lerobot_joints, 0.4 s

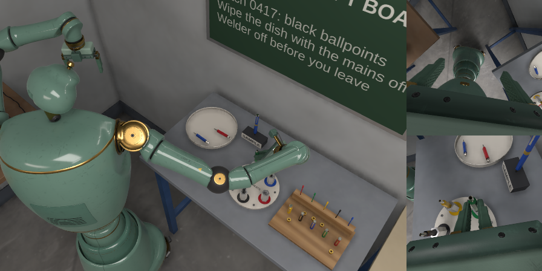R joints -48 56 81 57 164 -145 -47, 132 -683 984, 46 52 -72, 76 -65 1, 14. L joints 129 11 -92 89 -98 117 -140, 412 -1 1201, 0 0 -100, 0 -100 0, 110. Torso joints 327. Base. Camera -676 -495 2166, 61 2 -79, 0 -100 -3
{"right_j1.pos": -48.4, "right_j2.pos": 56.2, "right_j3.pos": 80.5, "right_j4.pos": 57.3, "right_j5.pos": 163.8, "right_j6.pos": -145.1, "right_j7.pos": -47.1, "right_grip.pos": 13, "left_j1.pos": 129.2, "left_j2.pos": 11.3, "left_j3.pos": -91.7, "left_j4.pos": 89.2, "left_j5.pos": -97.8, "left_j6.pos": 116.5, "left_j7.pos": -140.2, "left_grip.pos": 100, "t1.pos": 326.8, "forward.pos": 0.0, "left.pos": 0.0, "turn_left.pos": 0.0}

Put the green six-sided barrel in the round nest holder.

{"right_j1.pos": -45.5, "right_j2.pos": 56.3, "right_j3.pos": 77.7, "right_j4.pos": 54.6, "right_j5.pos": 163.9, "right_j6.pos": -145.6, "right_j7.pos": -49.3, "right_grip.pos": 0, "left_j1.pos": 129.1, "left_j2.pos": 11.2, "left_j3.pos": -91.7, "left_j4.pos": 89.1, "left_j5.pos": -97.8, "left_j6.pos": 116.5, "left_j7.pos": -140.2, "left_grip.pos": 100, "t1.pos": 326.9, "forward.pos": 0.1, "left.pos": 0.0, "turn_left.pos": 0.0}
